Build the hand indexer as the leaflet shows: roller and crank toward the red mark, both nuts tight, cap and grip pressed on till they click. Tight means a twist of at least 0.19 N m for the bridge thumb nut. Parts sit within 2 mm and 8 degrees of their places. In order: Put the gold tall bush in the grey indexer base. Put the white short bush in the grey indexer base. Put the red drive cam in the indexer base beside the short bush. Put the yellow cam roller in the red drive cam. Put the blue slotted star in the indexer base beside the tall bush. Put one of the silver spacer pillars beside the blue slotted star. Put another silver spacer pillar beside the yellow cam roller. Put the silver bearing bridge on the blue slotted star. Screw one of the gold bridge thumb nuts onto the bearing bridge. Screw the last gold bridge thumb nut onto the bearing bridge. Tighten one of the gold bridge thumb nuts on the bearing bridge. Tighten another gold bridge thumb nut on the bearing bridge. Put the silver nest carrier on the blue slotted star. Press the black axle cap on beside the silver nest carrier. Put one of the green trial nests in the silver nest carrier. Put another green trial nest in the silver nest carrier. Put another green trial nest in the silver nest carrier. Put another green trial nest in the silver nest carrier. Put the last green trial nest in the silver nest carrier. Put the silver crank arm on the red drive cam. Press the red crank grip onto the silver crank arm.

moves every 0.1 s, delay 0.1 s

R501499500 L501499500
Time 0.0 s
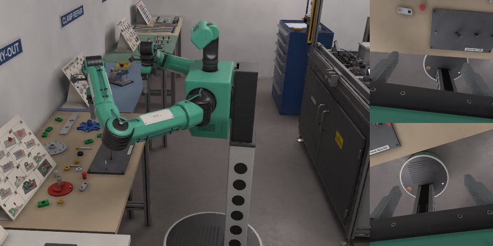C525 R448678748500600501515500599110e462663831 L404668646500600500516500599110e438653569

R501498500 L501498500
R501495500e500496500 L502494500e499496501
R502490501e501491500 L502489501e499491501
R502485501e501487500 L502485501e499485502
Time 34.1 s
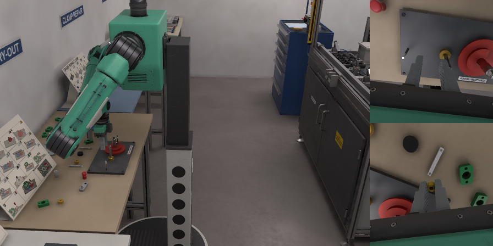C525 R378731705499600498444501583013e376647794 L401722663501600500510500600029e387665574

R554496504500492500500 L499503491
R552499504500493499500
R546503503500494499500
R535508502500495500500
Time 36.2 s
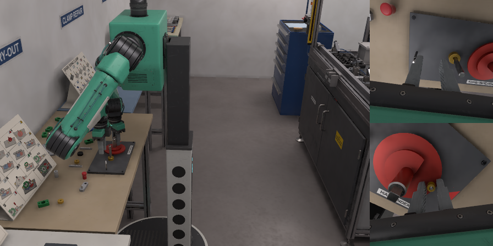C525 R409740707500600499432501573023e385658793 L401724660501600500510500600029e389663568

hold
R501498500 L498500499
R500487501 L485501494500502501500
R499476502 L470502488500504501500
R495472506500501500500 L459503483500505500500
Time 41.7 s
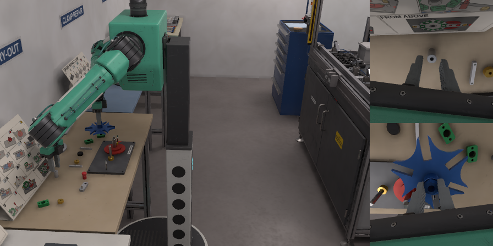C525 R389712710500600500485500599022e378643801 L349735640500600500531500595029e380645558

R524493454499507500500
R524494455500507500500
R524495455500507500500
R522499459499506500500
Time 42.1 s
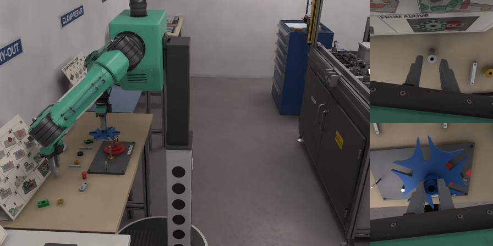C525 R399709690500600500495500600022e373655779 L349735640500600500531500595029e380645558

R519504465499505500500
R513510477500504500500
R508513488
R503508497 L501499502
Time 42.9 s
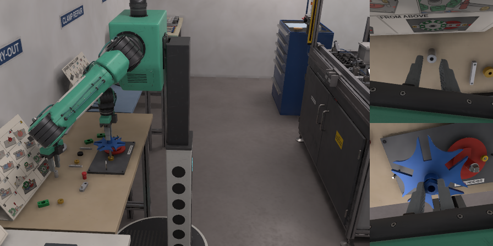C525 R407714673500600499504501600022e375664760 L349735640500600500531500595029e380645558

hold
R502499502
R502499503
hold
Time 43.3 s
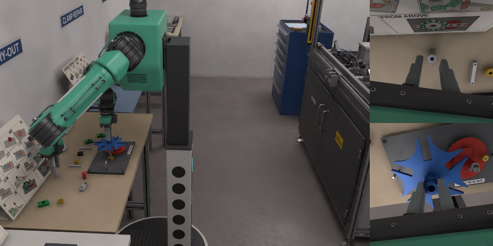C525 R407714673500600499503501600022e375664761 L349735639500600500531500595029e380645558

hold
hold
R501502500 L501510501e498502504
R501506501500501501500 L501519501e498507507
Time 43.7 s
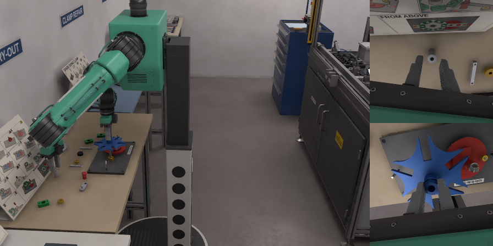C525 R407714673500600499504501600022e375664761 L349736640500600500531500595029e380645558

R501510501 L501518501e500508506
R501512501 L501512501500500500471e501506504
R501518501 L501506500e500502503
R501523501
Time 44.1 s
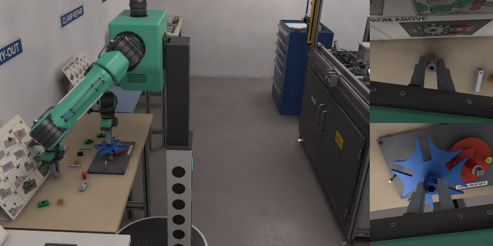C525 R407721673499600499504501600022e377665761 L349743640500600500531499595016e380648561

R501522501
R501518501
R501513501
R501508501
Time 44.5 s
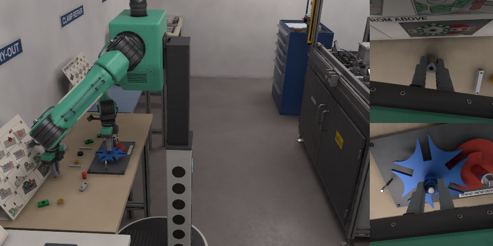C525 R407729673499600499504501600022e379667762 L349743640500600500531499595016e380648561

R501505501
R501504501
R501503501
hold
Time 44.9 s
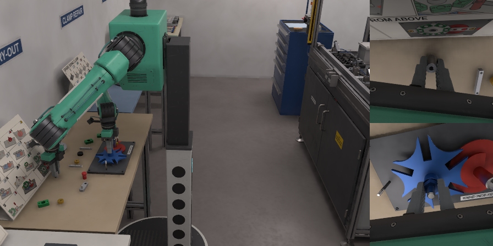C525 R407732673499600499504501600022e379668762 L349743640500600500531499595016e380648561

hold
R501501501500500500510
R501501501500500500509
hold
hold
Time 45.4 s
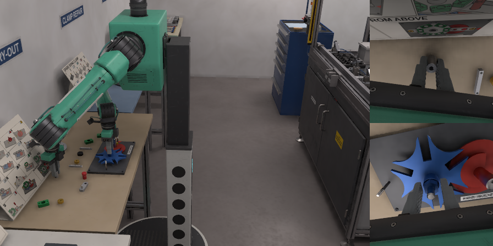C525 R407732673499600499504501600031e380668762 L349743640500600500531499595016e380648561

R501492501e500500502 L503493501
R501479501e497497502 L506479502
R500471505500502500500 L515469504
R498471512500505500500 L529469506
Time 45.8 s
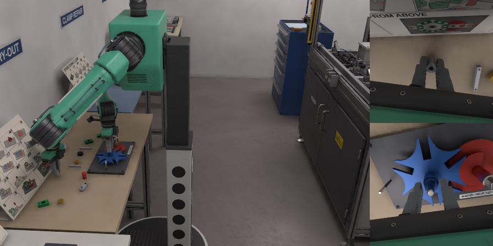C525 R407728673499600499504501600031e379668762 L350739640500600501531499595016e380647560

R495478524500509500500 L541475509
R492488538500513500500 L548480510
R489497548500516500500 L552483512e507505497
R487503553500518500500 L554485512e507507499
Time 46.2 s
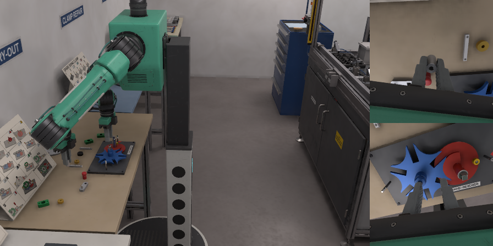C525 R405719683500600499517501598031e379664773 L366728643500600501531499595016e383646555

R486506554500519500500 L553486511e508510502
R486507554500519500500 L554488511e509514504
R487507553501518500500 L551491511e508517507
R487507553501518500500 L546496510e508518509
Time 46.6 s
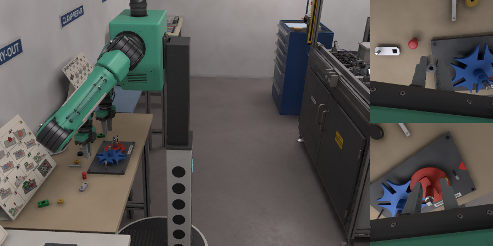C525 R398721706500600499544501590031e388657799 L389722647500600500531500595016e387650556

R487507553500519500500 L535503507e508516508
R487508553500519500500 L521511504e507512506
R486508554500518500500 L511512502e505507503
R487508552500518501500 L504506500e502502501
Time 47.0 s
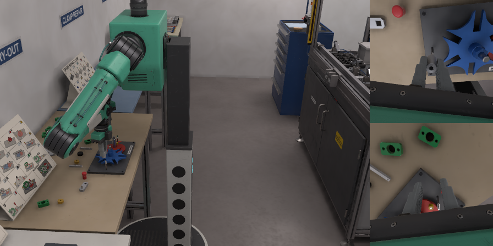C525 R392724730500600499568500574031e402646820 L404724651500600500531500595016e391657559

R487510550500518501500
R488514547500517500500
R491516537501513500500
R495518522501508500500
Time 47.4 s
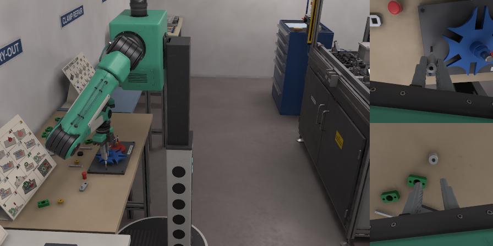C525 R385730754500600499586501551031e416634833 L405725651501600500531500595016e392658559

R498515509
R500507503500501500500
hold
hold
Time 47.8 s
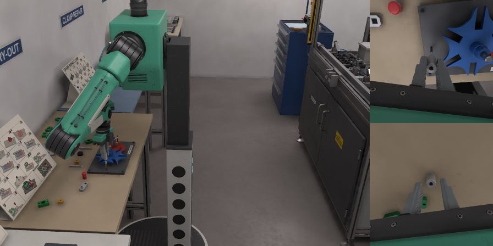C525 R384736758500600499589500546031e417635833 L405725651501600500531500595016e391658559

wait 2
L501500500
R500499498
R500499497
hold
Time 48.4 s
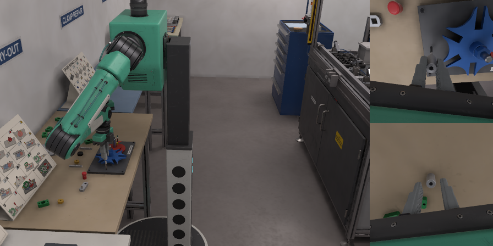C525 R384736758500600499589500546031e417635833 L405725651501600500531500595016e391658560

hold
hold
R502510499 L501503499
R502520498 L501508499
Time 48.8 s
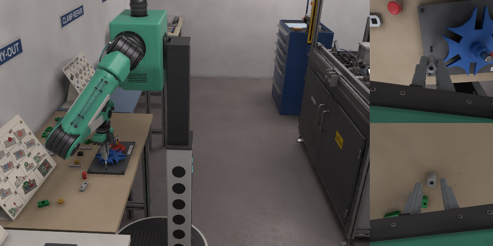C525 R384737757500600499589500546031e417636832 L405726651501600500531500595016e392658560

R502519498 L501513500
R501512499500500501469 L501517500
R501506500 L501523499
L501526499
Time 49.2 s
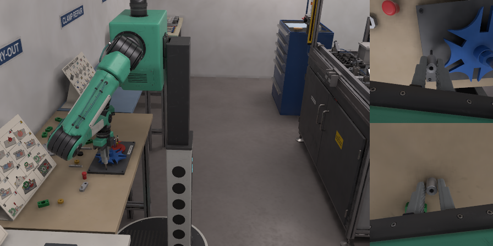C525 R384743757500600499589501546017e416639830 L405734651501600500531500595016e393660560

L501521500e501504504
L501513500e499502503
hold
L501501499
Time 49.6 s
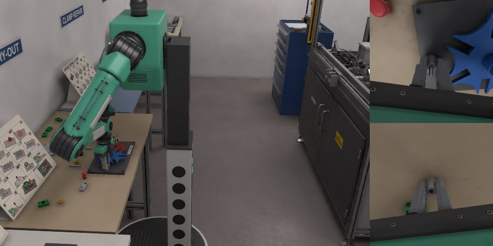C525 R384743757500600499589501546017e416639830 L405740651501600500531500595016e394661561

hold
hold
L501500499500500500511
hold
hold
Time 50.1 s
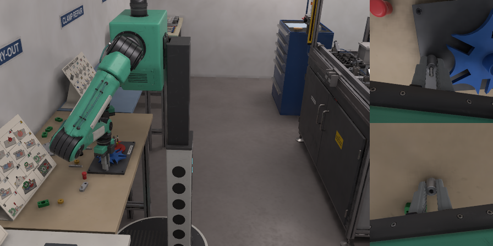C525 R384743757499600499589501546017e416639830 L405740651501600500531500595025e394661561

hold
R502492499 L501494500
R503479496 L501483500
R506470489500502500500 L500474499
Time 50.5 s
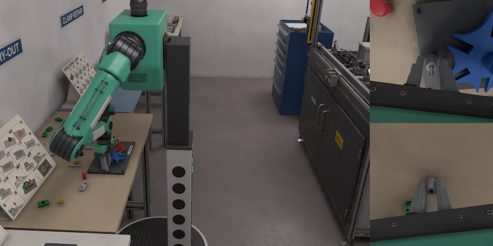C525 R385739756499600499589501546017e417638831 L405737651501600500531500595027e394661561

R512470479500504500500 L499469496
R518474469500505500500 L496471490e495485488
R522479461500506500500 L492478482e497480482
R524482458500507500500 L490487478e502478480
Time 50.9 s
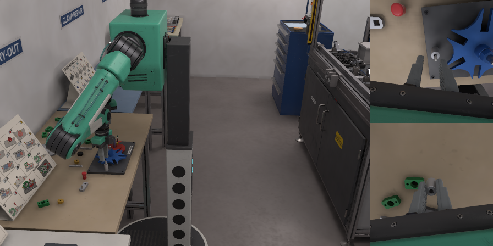C525 R392728744499600499592501539017e415641829 L403726647501600500531500595027e393654555

R525484456500507500500 L490494477e505479480
R525486456500507500500 L493498483500500501500e504485486
R526488456500508500500 L497499492
R524491459500507500500
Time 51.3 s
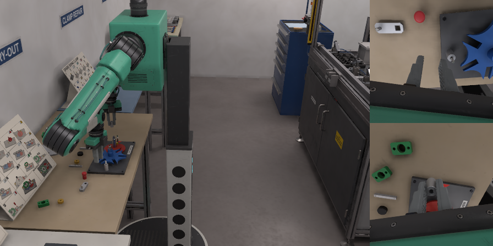C525 R401722728499600499595501530017e411650822 L400724640500600500531500595027e394648549

R520497465500506500500e490529468
R515505475500504500500
R509512486500502500500
R505512494500501500500
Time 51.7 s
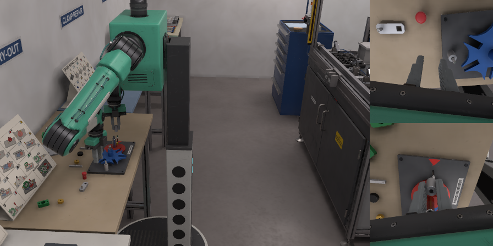C525 R409723714499600499598501522017e408664807 L400724639500600500531500595027e394648549

R503506498
hold
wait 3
R501500501
R501500502
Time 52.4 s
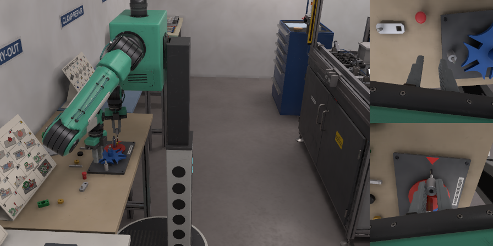C525 R409725713499600499598501522017e408665807 L400724640500600500531500595027e394648549

hold
hold
hold
R500504500
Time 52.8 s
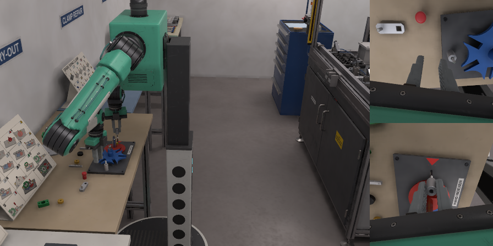C525 R409725714499600499598501522017e409665807 L400724640500600500531500595027e394648549

R500508499
R501513499
R502517500
R501523501
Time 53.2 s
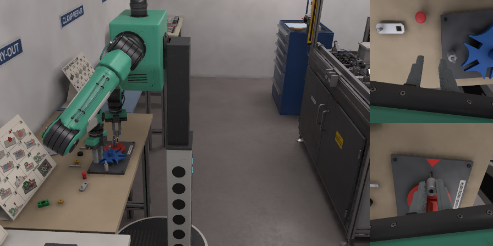C525 R409730713500600499598501522017e409666807 L400724640500600500531500595027e394648549

R501525501
R501521500
R501512500
R501505500
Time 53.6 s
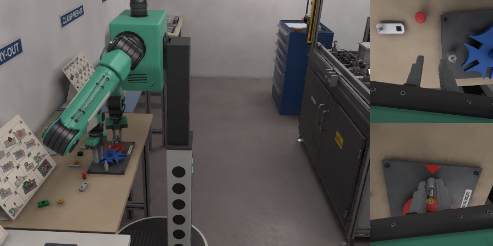C525 R409740713499600499598501522017e411667806 L400724640500600500531500595027e394648549

R501501500
hold
hold
R501501500500500500510
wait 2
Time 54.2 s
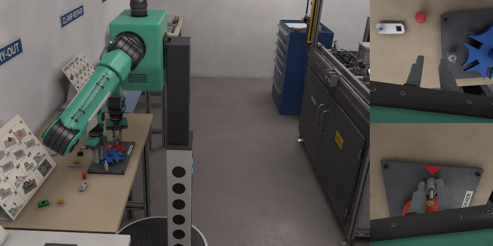C525 R409740713499600499598501522027e411668805 L400724640500600500531500595027e394648549

hold
R501493501 L497500493
R501481501 L489502481
R499472502 L482504470500499500510
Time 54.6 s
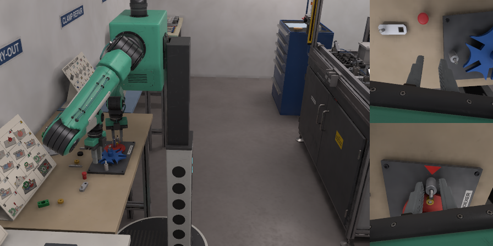C525 R409738714499600499598501522027e411668806 L398724637500600500531500595027e395647548

R496470505500501500500 L478506463
R488474511 L475506460500500500500
R478482519500502500500 L475506459
R469491527500503499527 L475506460e512473483
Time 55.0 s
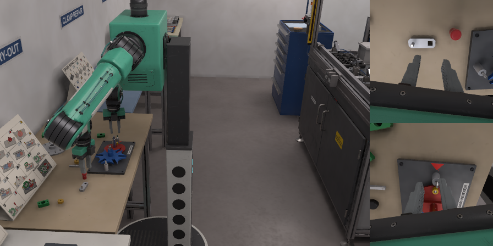C525 R403726718499600499598501520027e409661811 L387728619500600501531499595037e402633536

R463497532500503500500 L475506460e510475486
R459501534500503500500 L475507460
R459503534500503500500 L476508460
R459504533500503500500 L478510463
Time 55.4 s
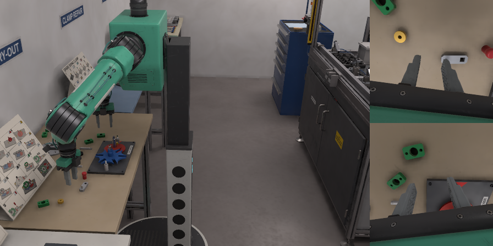C525 R388726731500600499599500516054e408652819 L376731604500600501531499595037e406625532

R459504533500503500500 L482514469
R459504534500503500500 L487517477
R459504534500503501500 L493518488
R459505533500503501500 L497514495
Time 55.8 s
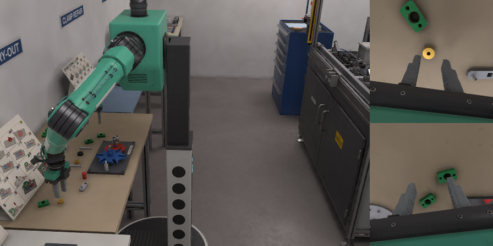C525 R370728745500600499599500512054e408644825 L369737591500600501531499595037e408622530

R460504533500503500500 L500506499
R459504534500503500500e492491501
R459504533500503501500e490492499
R460505533500503501500
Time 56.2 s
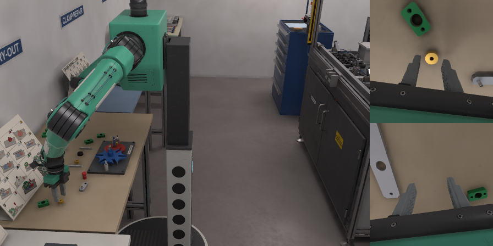C525 R349731761500600499600500507054e405638826 L368740591500600501531499595037e407624531

R460506533500504500500
R460508531500503500500
R463511529500503501500
R473514523
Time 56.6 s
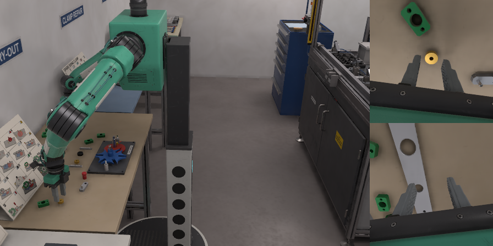C525 R331735775501600499600499502054e401639823 L368740591500600501531500595037e407624531

R485517513
R494515506
R499507502
hold
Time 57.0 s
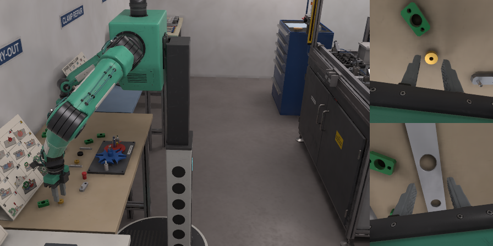C525 R327741779500600499600500502054e398642820 L368740591500600501531500595037e407624531

R501499500501501500500
hold
hold
R501507500
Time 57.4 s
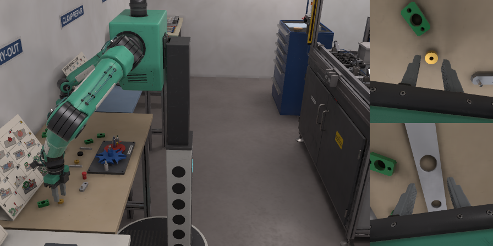C525 R326741779500600500600500501054e398642820 L368740591500600501531500595037e407624531

R502513500
R502513500
R501509501
R501504500
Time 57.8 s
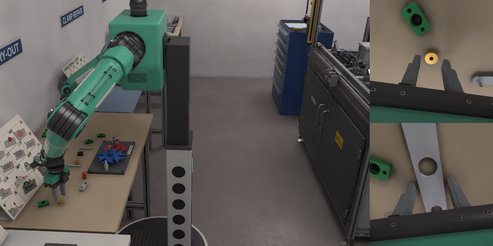C525 R327746779500600500600500501054e398644818 L368740591500600501531500595037e407624531

hold
hold
R501499500499500500460
R501499500499500500460
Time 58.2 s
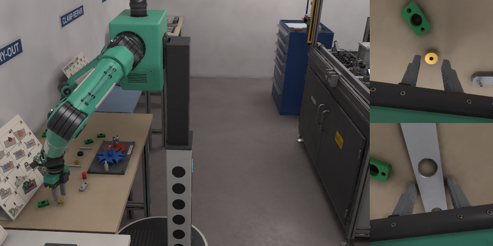C525 R327747778500600500600500501054e398644818 L368740591500600501531500595037e407624531

R501499501500500500460
R501499501500500500490
R501499500500500500490
R501499500500500500490 L501499500
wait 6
R503487498500498500500
R505476495500495500500
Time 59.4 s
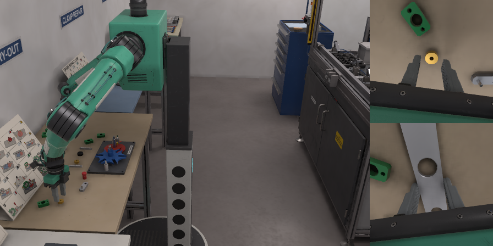C525 R327745778500600499600500502041e398643819 L368740591500600501531500595037e407624531

R510475490500490501500
R515480484500485500500
R517485481500483500500
R517489479500482500500
